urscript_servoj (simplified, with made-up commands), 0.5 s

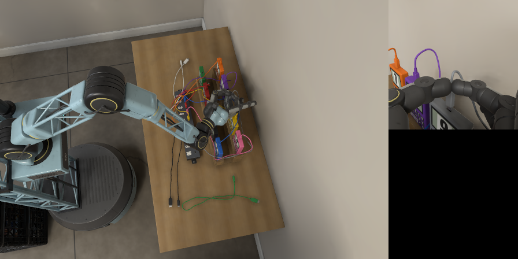R joints 2 51 -10 98 -52 -73 117, 950 72 270, 76 65 -4, 65 -76 2, 0, tips 0 -14 158, 30 107 171, 0 7 160, -30 43 185. Torso joints 513. Base. Camera 659 -485 1420, 7 34 -94, 98 -20 0
servoj([0.0340, 0.8981, -0.1697, 1.7111, -0.8993, -1.2820, 2.0501])
rq_move(255)
set_thumb([0.000, -0.014, 0.158])
set_index([0.030, 0.107, 0.171])
set_middle([0.000, 0.007, 0.160])
set_ring([-0.030, 0.043, 0.185])
set_torso([0.513])
set_base([0.000, 0.000, 0.0000])

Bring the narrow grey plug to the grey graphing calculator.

servoj([0.0366, 0.9034, -0.1665, 1.7133, -0.8967, -1.2901, 2.0455])
set_thumb([0.000, -0.011, 0.156])
set_index([0.030, 0.110, 0.169])
set_middle([0.000, 0.003, 0.157])
set_base([0.000, 0.000, 0.0001])
